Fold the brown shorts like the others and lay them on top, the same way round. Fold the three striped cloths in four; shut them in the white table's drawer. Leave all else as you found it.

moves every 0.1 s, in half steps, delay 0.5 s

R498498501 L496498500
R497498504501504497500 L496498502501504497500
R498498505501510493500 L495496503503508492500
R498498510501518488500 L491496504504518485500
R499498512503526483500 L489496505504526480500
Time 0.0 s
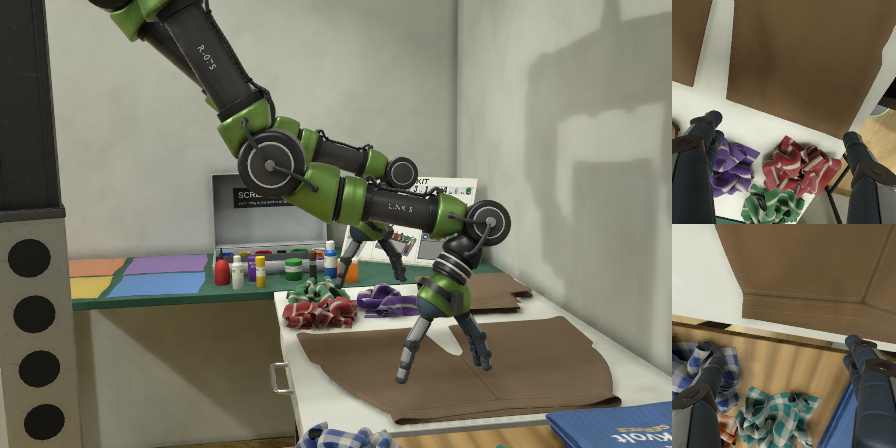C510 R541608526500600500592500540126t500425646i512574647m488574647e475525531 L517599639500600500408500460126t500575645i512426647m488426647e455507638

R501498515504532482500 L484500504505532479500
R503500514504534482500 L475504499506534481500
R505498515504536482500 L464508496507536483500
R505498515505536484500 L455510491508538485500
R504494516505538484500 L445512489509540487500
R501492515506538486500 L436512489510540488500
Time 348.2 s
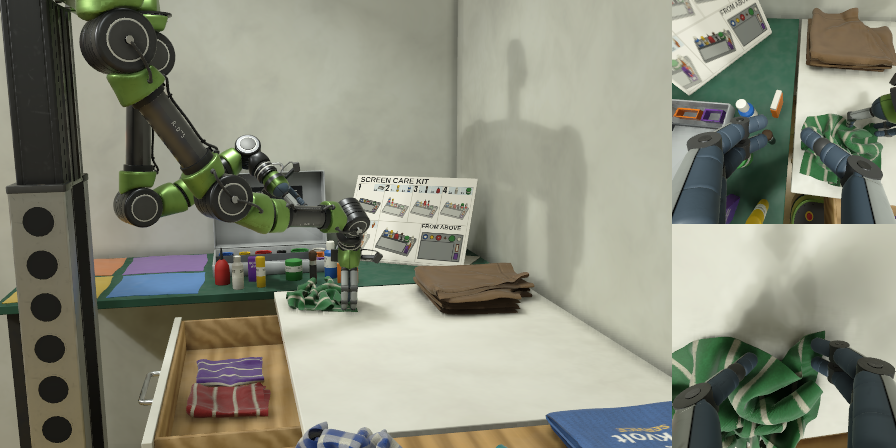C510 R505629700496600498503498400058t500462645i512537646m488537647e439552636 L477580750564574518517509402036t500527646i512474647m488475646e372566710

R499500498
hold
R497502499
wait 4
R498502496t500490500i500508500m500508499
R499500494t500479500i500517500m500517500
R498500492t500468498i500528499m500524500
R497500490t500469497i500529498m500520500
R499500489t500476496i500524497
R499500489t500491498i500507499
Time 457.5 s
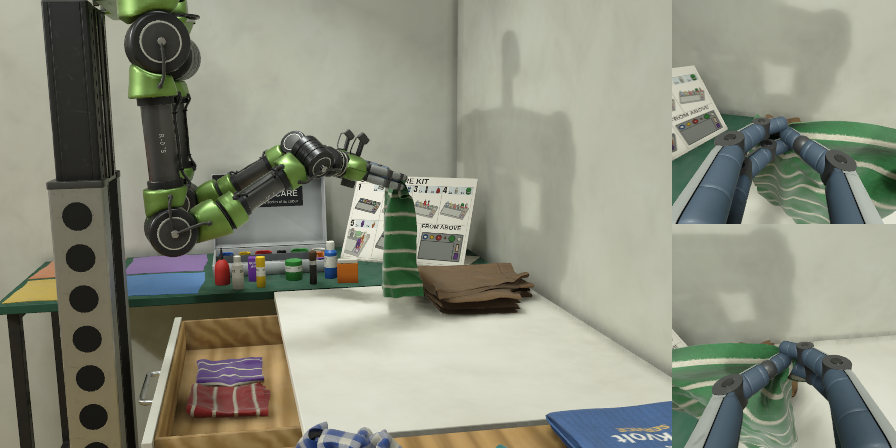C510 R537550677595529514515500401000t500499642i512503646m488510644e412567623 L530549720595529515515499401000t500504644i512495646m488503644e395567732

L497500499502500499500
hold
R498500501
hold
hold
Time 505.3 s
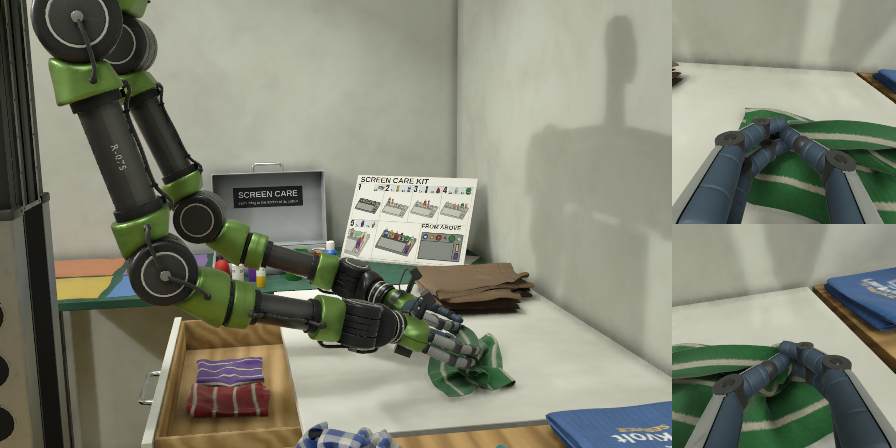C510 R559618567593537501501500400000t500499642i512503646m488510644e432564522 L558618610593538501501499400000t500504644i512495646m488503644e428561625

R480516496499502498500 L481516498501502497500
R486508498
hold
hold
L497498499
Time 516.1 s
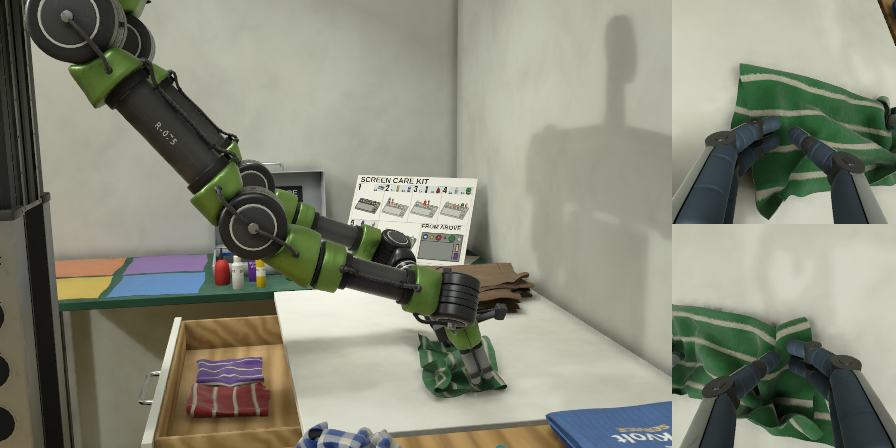C510 R563626566534588533516529406008t500487645i512511647m488512647e467547522 L557626614554580473489475404008t500513646i512488646m488488646e453545634

R498500501
R498500501
R498500501
R498502501 L497498499
hold
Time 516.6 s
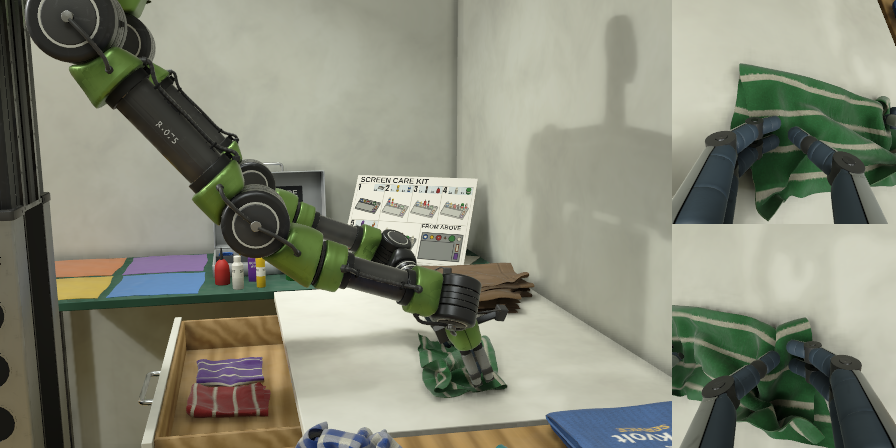C510 R563627566534588533516529406008t500487645i512511647m488512647e468546522 L557626614554580473489475404008t500513646i512488646m488488646e453545634

hold
hold
hold
R498500496 L495498498
R498500492
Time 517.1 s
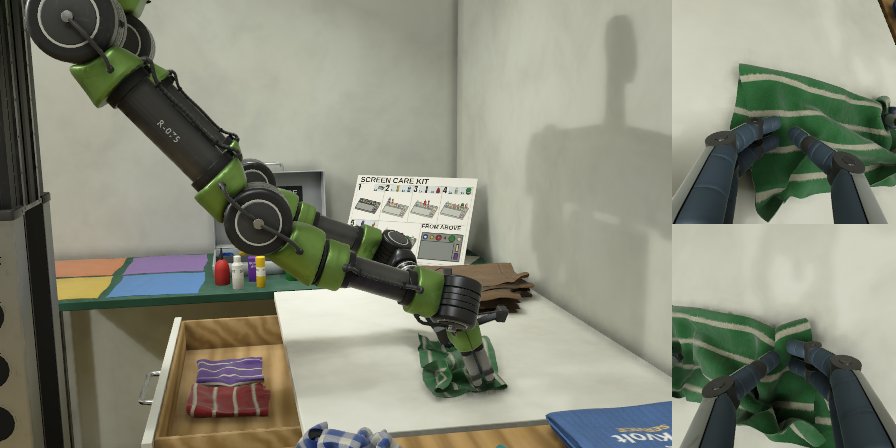C510 R563627566534588533516529406008t500487645i512511647m488512647e469545522 L557626614554580473489475404008t500513646i512488646m488488646e454545634

R498500487 L492498497
R499500485m500503501 L492500497
R500502482 L489500496
R500502482m500504501 L489500496
R497502481m500505502 L487498497
R496504479m500506502 L487500497
R494504479m500507503 L487500497
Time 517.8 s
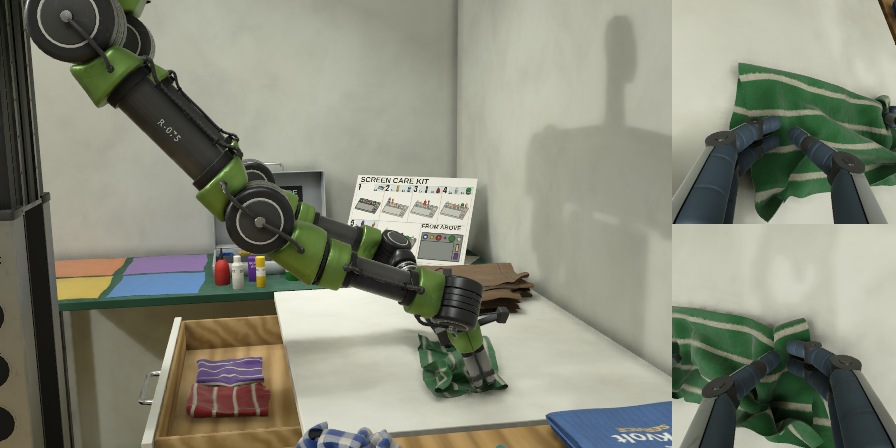C510 R564627566534588533516529406007t500487645i512511647m488510646e470545522 L557626614554580473489475404008t500513646i512488646m488488646e453545634

R494506479m500508503 L487500497
R491506482m500510504 L487500497
R490506485m500511504 L487502496
R486508489m500512505 L484504495
R482508491m500513505 L481504494
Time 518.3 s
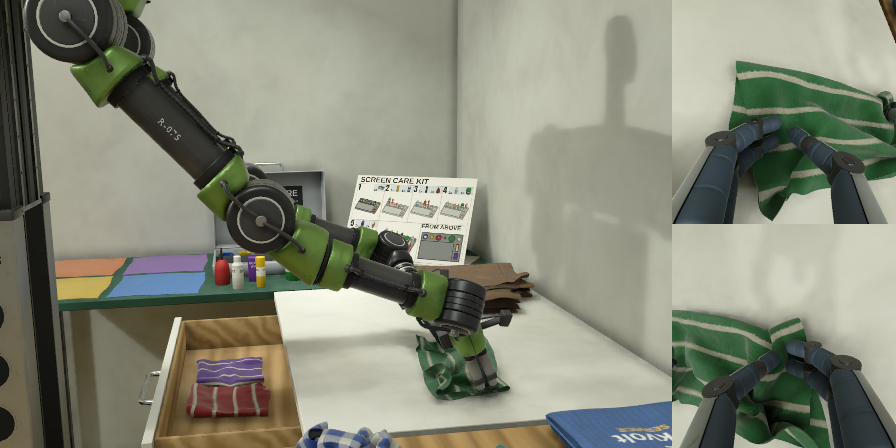C510 R564628562534588533517529406006t500487645i512511647m488508645e471544520 L555627613554580473489475404008t500513646i512488646m488488646e451547633

R479510495m500514505 L479504495m500498501
R478510496m500515505 L477506494
R476510496m500516506 L477508494
R475512495m500517506 L477510494m500496502
R475512495m500518506 L477510494m500495502
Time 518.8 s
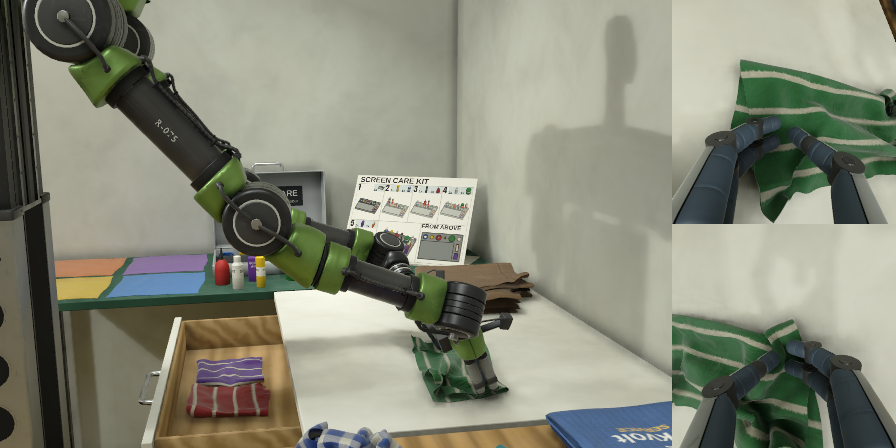C510 R563628559534588533517529406006t500487645i512511647m488507644e470545519 L553627613554580473489475404007t500513646i512488646m488489646e448550633

R475514495m500518506 L475510495m500494503
R476514496m500519506 L475512495m500492503
R476514496m500519506 L474512493
R473516496m500520506 L474514493m500490504
R473516496m500521506 L474514493m500489504
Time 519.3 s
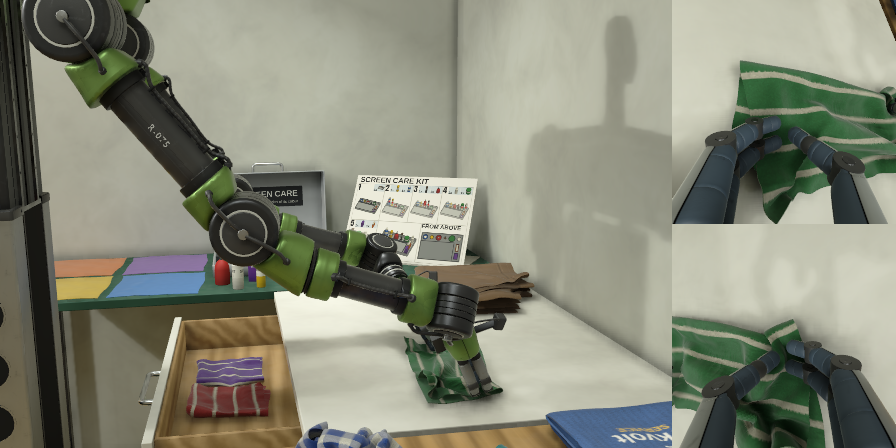C510 R560628558535588533517528406006t500487645i512511647m488508645e465549518 L549627612554580473489475404006t500513646i512488646m488492645e443553632

R473516496 L472516494m500488505
R475516495m500522506 L472516494m500487505
R476516496 L472518494m500486505
R479516497m500523507 L475518495m500485506
R479516499 L477518494m500484506
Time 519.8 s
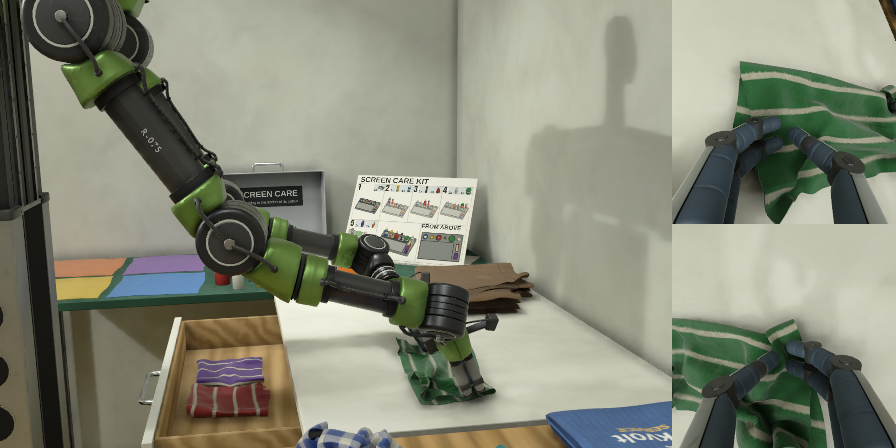C510 R557628557535588533517528406006t500487645i512511647m488509645e460552518 L545628611554580473489475404006t500513646i512488646m488493644e438556631

R481516498 L479518495m500483506
Rm500523506 Lm500482506
L487518497m500481506
Lm500480507
R491516500m500523506 Lm500479507
